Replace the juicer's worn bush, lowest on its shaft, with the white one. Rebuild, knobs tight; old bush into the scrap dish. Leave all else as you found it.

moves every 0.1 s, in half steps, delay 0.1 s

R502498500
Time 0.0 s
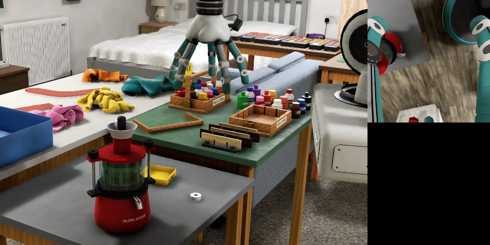C519 R516580555500600500481500402158t500410647i585472647m553573647r447573647l415472647e575458497

B501497500
B505490500
B510479500
B515468500
B519459500
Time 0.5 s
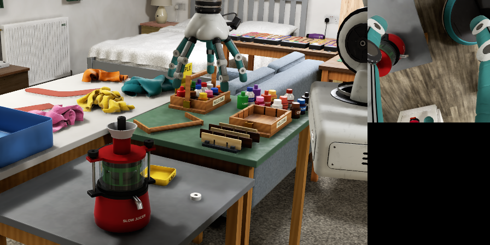C519 R515580560500600500481500402158t500410647i585472647m553573647r447573647l415472647e574458502

B523452501
B525446501
B527442501
B528439500
B529439500
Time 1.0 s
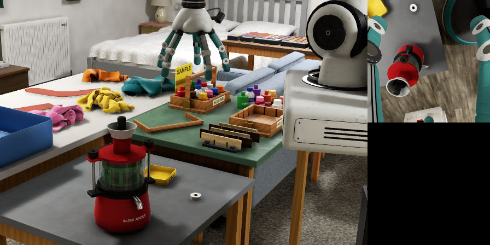C519 R507580590500600500481500402158t500410647i585472647m553573647r447573647l415472647e567458530

B528440500
B526444501
B523449501
B520456500
B517464500
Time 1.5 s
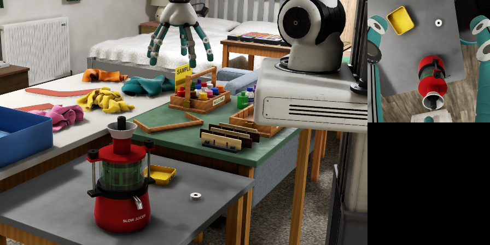C519 R498580623500600500481500402158t500410647i585472647m553573647r447573647l415472647e559458562

B513473500
B508483500
hold
hold
hold
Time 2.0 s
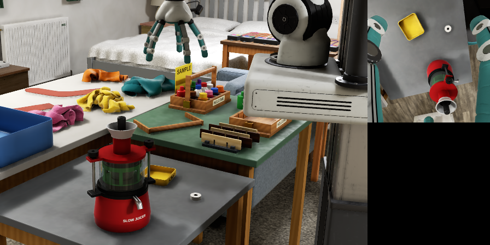C519 R496580633500600500481500402158t500410647i585472647m553573647r447573647l415472647e556458576

hold
hold
hold
hold
hold
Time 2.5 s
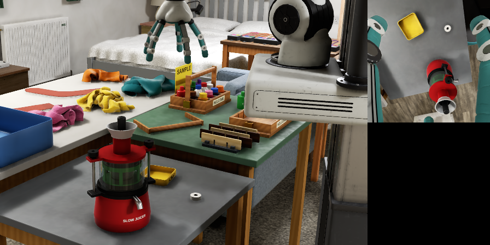C519 R496580633500600500481500402158t500410647i585472647m553573647r447573647l415472647e555458576

R500500496500502500500
R491502482500512500500t500504500i496501500m498497500r502497500l504501500
R480506463500524500500t500507500i493502500m496494500r504494500l507502500
R464510440500538500500t500510500i491503500m494492500r506492500l509503500
R454516425500548500500t500510500i491503500m494492500r506492500l509503500
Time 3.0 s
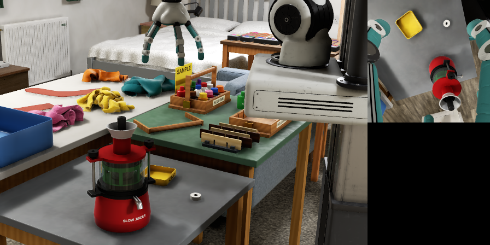C519 R493581628500600500469500405152t500416647i580474647m549568647r451568647l420474647e555458575

R447520415500554502500t500508500i491503500m494492500r506492500l509503500
R447522411500556502500t500506500i490503500m494492500r506492500l510503500
R447524411498556500500t500505500i490504500m494491500r506491500l510504500
R447526413498556500500t500506500i490504500m494491500r506491500l510504500
R447528415498556502500t500507500i490503500m494491500r506491500l510503500
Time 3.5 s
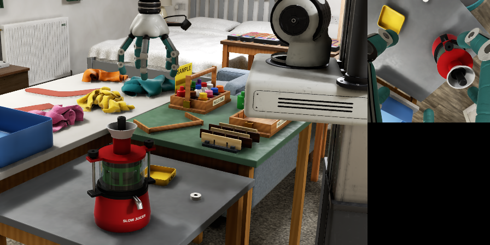C519 R478587605501600500428501431122t500428647i565479647m540555647r460555647l435479647e550458572

R449532415498554502500t500507500i489503500m493491500r507491500l511503500
R451540421498554502500t500508500i496501500m497497500r503497500l504501500
R456544430500554502500t500508500i496501500m497497500r503497500l504501500
R469544452500544502500t500509500i497501500m498498500r502498500l503501500
R484536473498530502500t500505499i486505498m492488498r508488498l514505498
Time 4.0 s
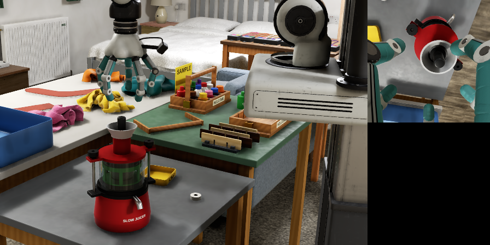C519 R465597584500600501404500474099t500441647i554482647m533546647r467546647l446482647e537462570

R497522490498514500500t500500499i499500500m500499500r500499500l501500500
R502506500498504500500t500501500i502499500m501501500r499501500l498499500
hold
Rm501502500r499502500
Ri501500500l499500500
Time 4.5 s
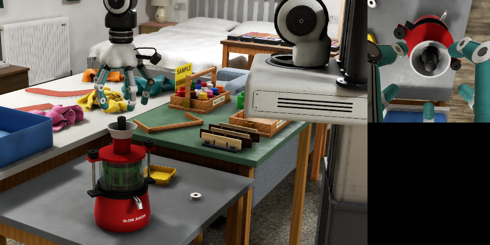C519 R464601581500600500401500483092t500445647i552483647m532543647r468543647l448483647e532464569

hold
R504498502
hold
R504496502
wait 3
R502518502
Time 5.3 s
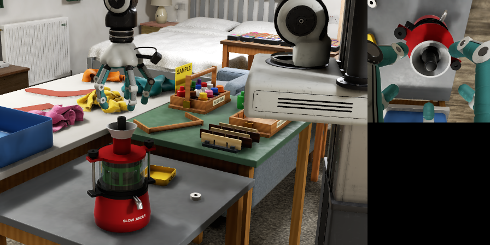C519 R464601582500600500401500483093t500445647i552483647m532544647r468544647l448483647e533464569

R502538500
R502554498
R500560496
R500562498
R502556500
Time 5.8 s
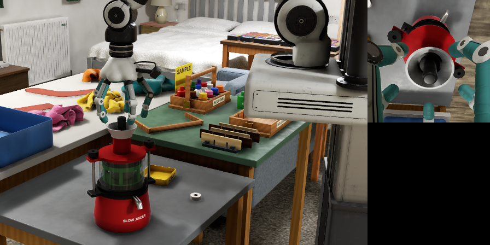C519 R464612581501600500401500483093t500445647i552483647m532544647r468544647l448483647e525468570

R504544502
R502530502
R502514502
hold
hold
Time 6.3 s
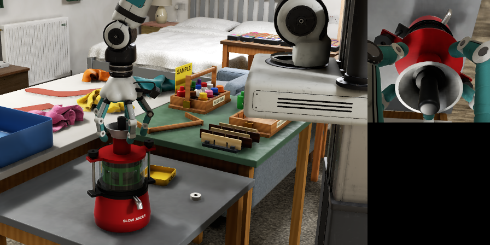C519 R464623581500600500401500483093t500445647i552483647m532544647r468544647l448483647e517473572

hold
Rt500502500i498501500m499498500r501498500l502501500
Rt500505500i495502500m497496500r503496500l505502500
Rt500505500m497496500r503496500
Rt500505500i495501500m497496500r503496500l505501500
Rt500505500i495501500m497496500r503496500l505501500
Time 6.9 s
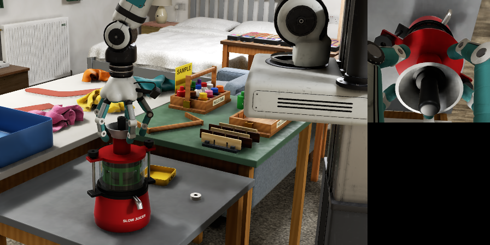C519 R464622581500600500401500483085t500449647i548484647m530541647r470541647l452484647e517473572

Rt500505500i495502500m497496500r503496500l505502500
Rt500505500i495502500m497496500r503496500l505502500
Rt500506500i495502500m497496500r503496500l505502500
Rt500506500i495502500m497496500r503496500l505502500
Rt500505500i495502500m497496500r503496500l505502500
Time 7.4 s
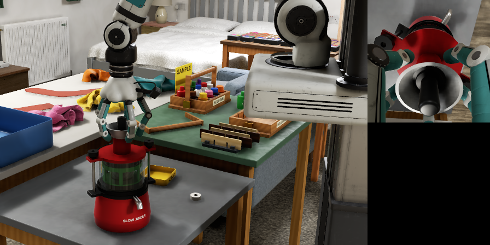C519 R464622581500600500401500483071t500457647i541487647m526535647r474535647l459487647e517473572

Rt500505500i495501500m497496500r503496500l505502500
Rt500505500i495501500m497496500r503496500l505501500
Rt500505500i495501500m497496500r503496500l505501500
Rt500506500i495502500m497496500r503496500l505501500
Rt500500499i495502500m500499500r500499500l505502500
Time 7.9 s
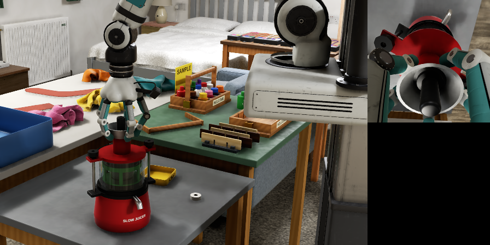C519 R464622581500600500401500483057t500465647i534489647m522530647r478530647l466489647e517473572

Rt500499500i500500499l505502500
Rt500502499i498501499m499498499r502498499l501501499
Rt500508498i491503497m494492497r506492497l508503497
Rt500512496i484505494m490487494r510486494l514505494
Rt500514495i480506492m487483492r512483492l518506492
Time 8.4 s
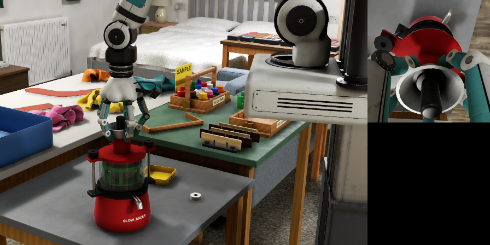C519 R464622581500600500401500483052t500468646i532490647m521528647r479529647l470490647e517473572

R502496502m488484492
R502490502t500512495
R502480500i482505492
R502470500r512485492
R502462502
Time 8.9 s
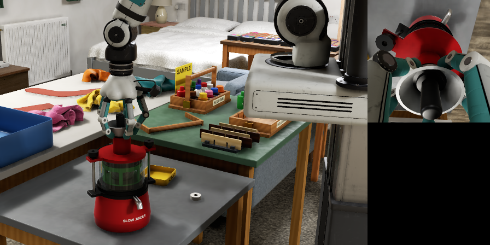C519 R464621581500600500401500483049t500470646i531491646m520527646r480527646l471491646e518472572

R502462502
R502468502
R502482502
hold
hold
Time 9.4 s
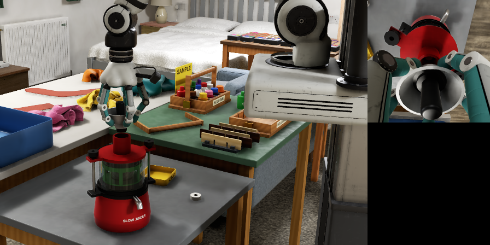C519 R464613581500600500401500483049t500470646i531491646m520527646r480527646l471491646e524468571

hold
R501488514
R500482530
R495496558
R493518581
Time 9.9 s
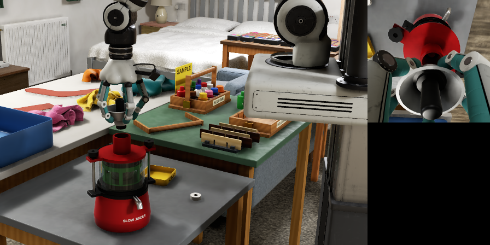C519 R463611584500600500401500483049t500470646i531491646m520527646r480527646l471491646e525468572

R489538593
R489546595
R489550595
R491552593
R491556591
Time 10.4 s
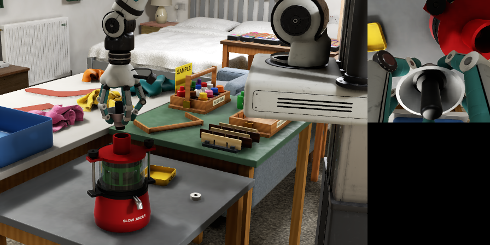C519 R460621607501600499401500483049t500470646i531491646m520527646r480527646l471491646e516476584

R491558589i481504492
R489558587
R489560587
R491562585
R491564585
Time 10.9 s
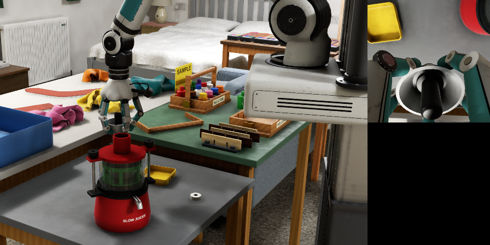C519 R457637631501600499402500483049t500470646i531490646m520527646r480527646l471491646e508492600

R491564583
R491566581
R491568579
R490570577
R492572573
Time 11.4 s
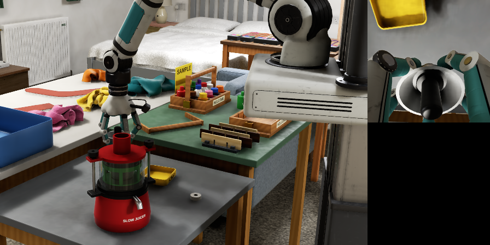C519 R454655653501600499401500483049t500470646i531490646m520527646r480527646l471491646e504513614

R494574564
R495568544
R498556526
R499540510
R500528500
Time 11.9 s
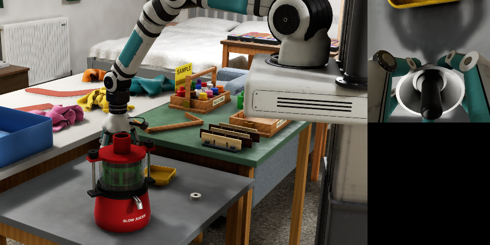C519 R452674667501600499401500483049t500470646i531490646m520527646r480527646l471491646e503536622

R502522498
R502520498
hold
R502502498
hold
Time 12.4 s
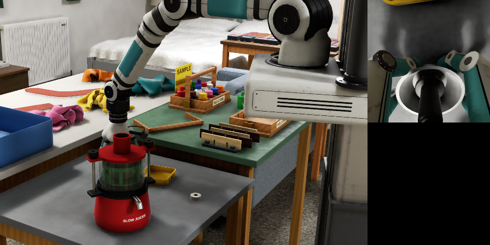C519 R452680668500600500401500483049t500470646i531490646m520527646r480527646l471491646e503542622

hold
Rt500509497i485503494m491488495r509489495l512504495
R502498498t500503499i495501499m497496499r503496499l504501499
Rt500499500i501500500m500501500r500501500l499500500
hold
Rm500500499r500500499
Rt500499500i500499500l499500500
Rt500497500i502499500m502502500r498502500l497499500
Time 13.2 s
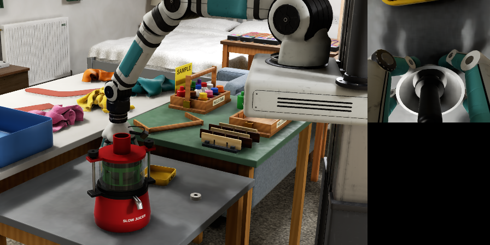C519 R452680668500600500401500483053t500468646i533490647m521529646r479529646l469491646e503542622

Rt500492500i507497500m504506500r496506500l492497500
R500496500t500489500i510497500m506508500r494508500l490496500
R500492500t500488500i511496500m506509500r494509500l489496500
R502476498t500489500i510496500m506509500r494509500l489496500
R502456498t500490500i510497500m506509500r494509500l489496500
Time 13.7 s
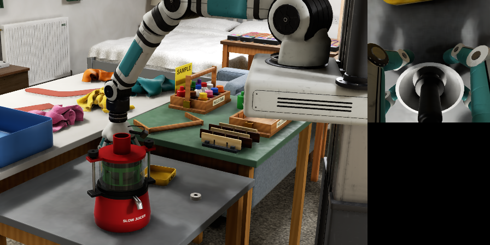C519 R452679668500600500401500483077t500454646i543486647m527538646r473538646l457486646e503542622

R500430500i507498500m504505500r496505500
R502418498
R502426498
R502446498
R502470500
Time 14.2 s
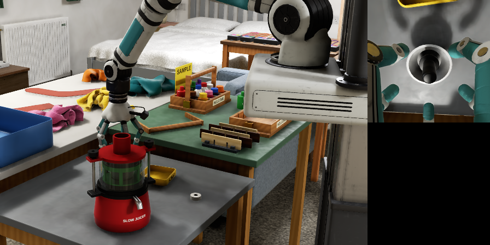C519 R452662668500600500401500483092t500446646i551483647m532544646r468544646l449483646e504527621

hold
hold
R500498498
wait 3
R500496496
hold
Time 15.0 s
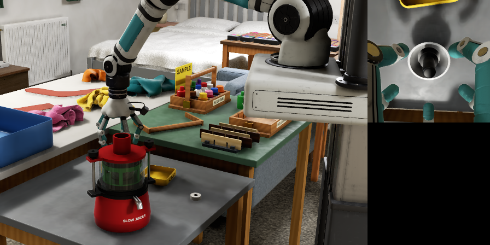C519 R452660668500600500401500483092t500446646i551483647m532544646r468544646l448483646e505524620

hold
hold
R506480492500510500500t500503500i497501500m498497500r502497500l503501500
R509460481500524500500t500507500i493502500m496494500r504494500l507502500
R514444465502546500500t500510500i490503500m494492500r506492500l510503500
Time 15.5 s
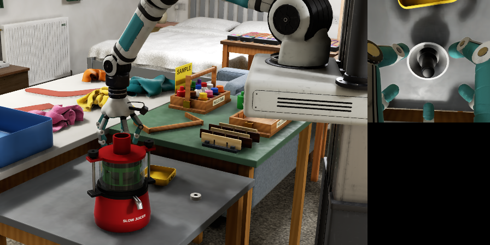C519 R452659667500600500401500485091t500447646i551484647m532543646r468543646l449483646e505522620

R519442451500564500500t500511500i489503500m493491500r507491500l511504500
R523444443500580500500t500511500i489504500m493491500r507491500l511504500
R525448440500588500500t500511500i489504500m493491500r507491500l511504500
R524452436500592500500t500510500i489504500m493491500r507491500l511503500
R524452436498594500500t500510500i489503500m493490500r507490500l511503500
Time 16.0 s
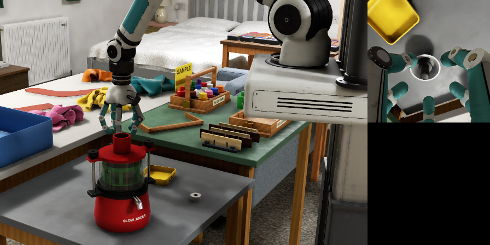C519 R457645655500600501410500544059t500464646i536489647m522531647r478531647l464488647e508504613

R526454434498594500500t500502500i496501499m498497499r502497499l503501499
R526456434500592500500t500507498i490503496m495492497r505492497l509503497
R528460432500592500500t500502500i497501500m499498500r501498500l502501500
R526460432498592500500t500501500i499501500m499499500r501499500l501501500
R526460432498594500500t500505498i493502497m496494497r504494497l507502497
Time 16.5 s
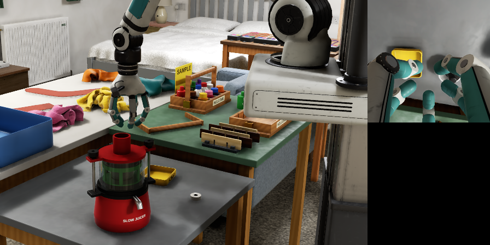C519 R463633637500600501474499597035t500474646i523492645m515521645r485521645l476492645e513488602

R526462432498594500500t500501501i500500501m500500501r501500501l501500501
R528464432500592500500t500502499i497501499m498498499r502498499l503501499
R528466432500592500500t500498501i504499502m502503502r498503502l496499502
R528466430498594500500t500499501l498499501
R528468430498594500500
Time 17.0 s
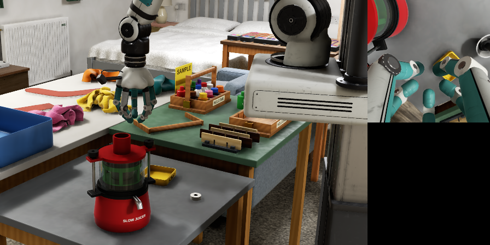C519 R470623619500600501556499583031t500476645i521493645m514519645r486519645l478493645e520476591

R528472428498592500500
R530474428500592500500
R530480428500586500500
R530488430498576500500
R523504445498554500500
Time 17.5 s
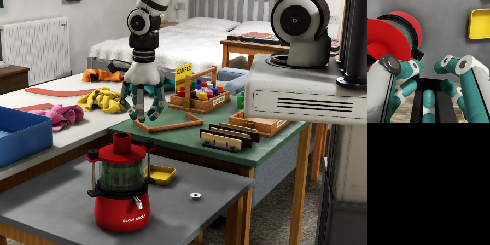C519 R477617600500600501599500515035t500475647i524492646m515521646r485521646l476492646e528468579

R516516463498532500500
R509516483500516500500
R504506496
hold
hold
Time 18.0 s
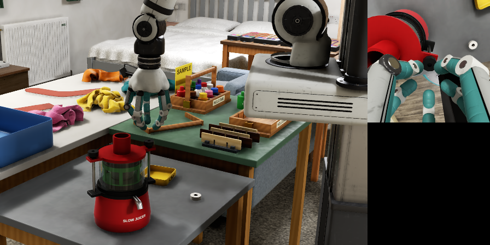C519 R480619591500600501599500486035t500475647i524492646m515521646r485521646l476492646e528467576

hold
hold
R504500502
R504500504
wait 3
R502516500
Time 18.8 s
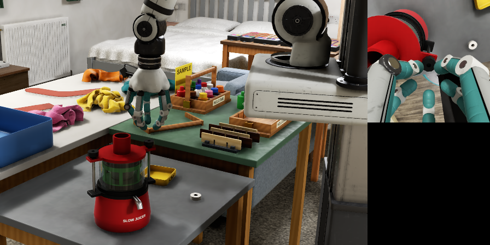C519 R481619592500600501599500486035t500475647i524492646m515521646r485521646l476492646e528467576

R504534500
R502546502
R502548502
R504540500
R502526500
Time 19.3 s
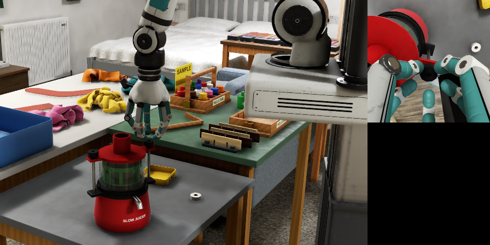C519 R481628592500600500599500486035t500475647i524492646m515521646r485521646l476492646e520472579

R502512502
hold
hold
hold
Rt500504500i497501500m498498500r501498500l502501500
Rt500505500i496501500m498497500r502497500l504502500
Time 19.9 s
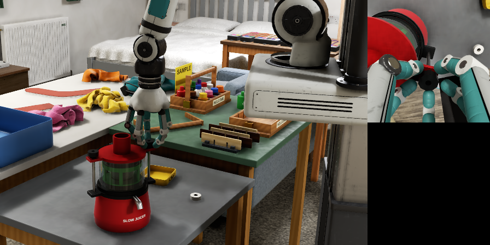C519 R481632592500600501599500486035t500475647i524492646m515521646r485521646l476492646e517474580

Rt500505500i496501500m497496500r502497500
Rt500505500i496501500m497496500r503496500l504501500
Rt500500499i496501500m497496500l504501500
Rt500499499i496501500m497496500r503496500l504501500
Rt500505498i496501498m497496498r503496498l504501498
Rt500514494i485505491m491487491r509488492l515505491
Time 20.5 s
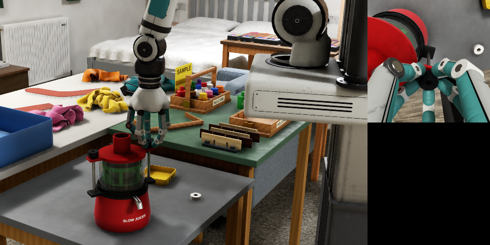C519 R481632592500600501599500486026t500479647i519494647m512516647r488517647l480493647e517474580

R502500500t500521489i476508483m485479483r515480484l525509483
Rt500522487i473509481m483477481r517477481l527509481
R502498500498494500500r516477482
R502498500498482500500l526507482
R504498500500470500500r515477482
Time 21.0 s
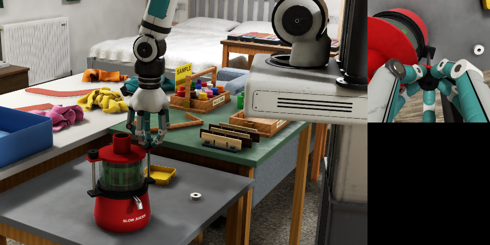C519 R481632592500600500599500488021t500482646i517494645m511515646r490516646l482495645e517475580

R504498500500456500500
R504498500500446500500
R504498502500438500500
R504498502500448500500
R502498500500472500500
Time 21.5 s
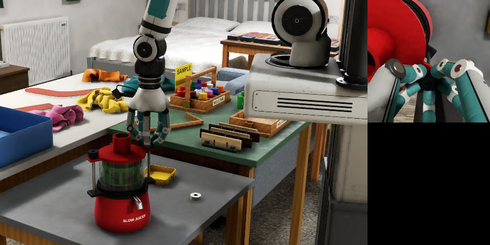C519 R481632592500600500596500529021t500482646i517494645m511515646r489515646l482494645e517475580

hold
hold
R504498502500458498500
R504498502500414498500
R504498500500394500500
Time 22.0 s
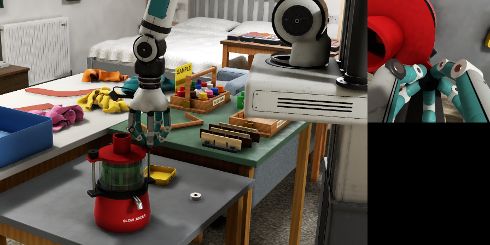C519 R481632592500600500586500551021t500482646i517494645m511515646r489515646l482494645e517475580

R504498502500392500500
R504498502500392500500
R504498502500392500500
R504498502500392500500i475510482m483478481r514477482l526506483
R502498502500392500500
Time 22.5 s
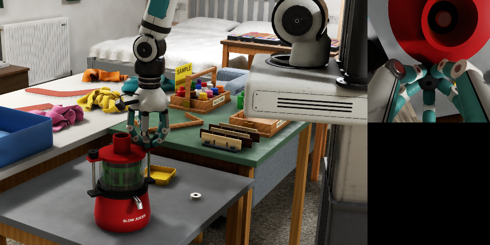C519 R481632592500600500506500600021t500482646i517494645m511515646r489515646l482494645e517474580

R502498502500392500500
R504498502500392500500
R504498502500392500500
R502498502500392500500
R502498502502392500500
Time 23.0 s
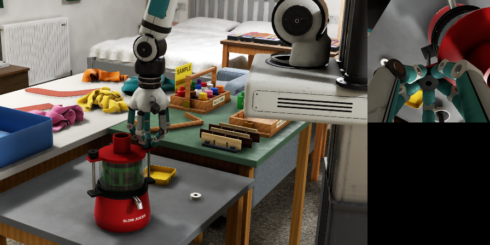C519 R481632592500600500420500560021t500482646i518495645m511515646r489515646l482494645e517474580

R502498502502392500500
R502498502500392500500i474508483
R502498502500394500500
R502498502500394500500
R502498502500392500500
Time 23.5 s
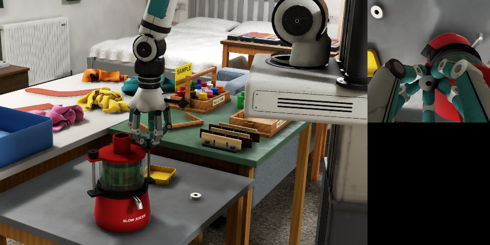C519 R481632592500600500406500467021t500482646i517494645m511515646r489515646l482494645e517475580

R502498502500392500500
R502498502500392502500
R502498502500392502500
R502498502500392500500
R502498502500392500500
